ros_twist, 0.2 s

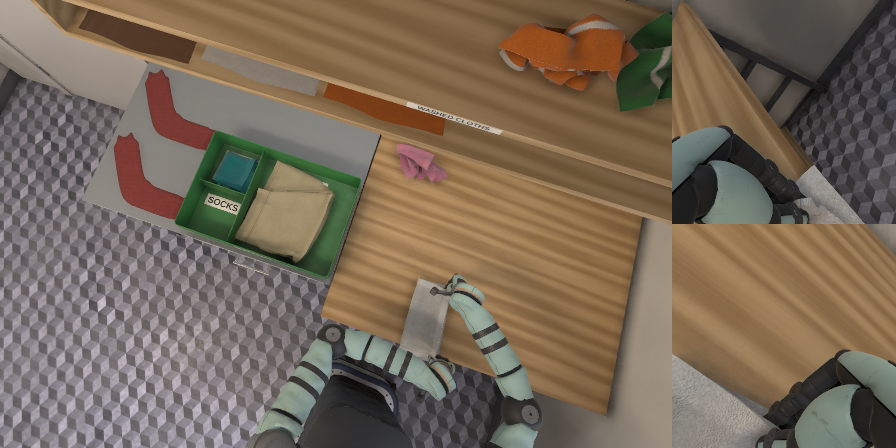R 630 -86 820, -34 6 -94, 93 -16 -34, 0, tips 11 29 106, 18 41 105, 4 42 106. L 417 -114 820, 18 37 -91, -21 92 34, 0, tips 11 -32 105, 18 -38 104, 3 -42 105. Base. Camera 452 220 2073, 19 8 -98, 38 -93 0

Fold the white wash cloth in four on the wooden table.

right_twist: {linear: {x: 0.000, y: 0.002, z: -0.014}, angular: {x: 0.00, y: 0.00, z: 0.00}}
right_gripper: {position: 0.000}
right_thumb: {thumb_x: 0.000, thumb_y: 0.000, thumb_z: 0.000}
right_index: {index_x: 0.000, index_y: 0.000, index_z: 0.000}
right_middle: {middle_x: 0.000, middle_y: 0.000, middle_z: 0.000}
left_twist: {linear: {x: -0.002, y: -0.011, z: -0.013}, angular: {x: 0.00, y: 0.00, z: 0.00}}
left_gripper: {position: 0.000}
left_thumb: {thumb_x: 0.000, thumb_y: 0.000, thumb_z: 0.000}
left_index: {index_x: 0.000, index_y: 0.000, index_z: 0.000}
left_middle: {middle_x: 0.000, middle_y: 0.000, middle_z: 0.000}
cmd_vel: {linear: {x: 0.000, y: 0.000}, angular: {z: 0.00}}
